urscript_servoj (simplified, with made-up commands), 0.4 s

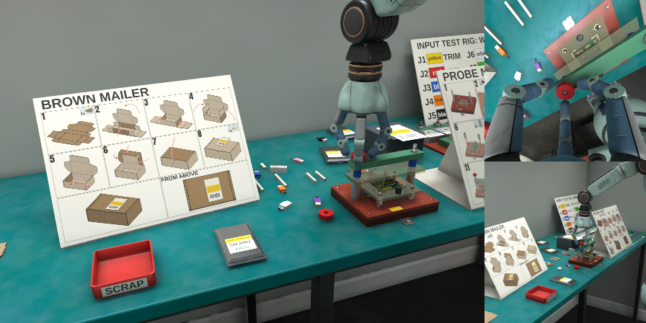R joints -11 3 114 -3 52 167, 379 74 130, 0 0 -100, -90 -43 0, 42, tips 0 -29 147, 25 14 146, -25 14 147. Torso joints 163. Base. Camera -232 486 424, 89 -24 -39, -28 -96 -5
servoj([-0.1952, 0.0520, 1.9885, -0.0496, 0.9111, 2.9186])
rq_move(180)
set_thumb([0.000, -0.029, 0.147])
set_index([0.025, 0.014, 0.146])
set_middle([-0.025, 0.014, 0.147])
set_torso([0.163])
set_base([0.000, 0.000, 0.0000])

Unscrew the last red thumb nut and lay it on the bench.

servoj([-0.1896, 0.0526, 1.9938, -0.0393, 0.9003, 2.8973])
rq_move(192)
set_thumb([0.000, -0.023, 0.147])
set_index([0.021, 0.012, 0.146])
set_middle([-0.020, 0.011, 0.147])
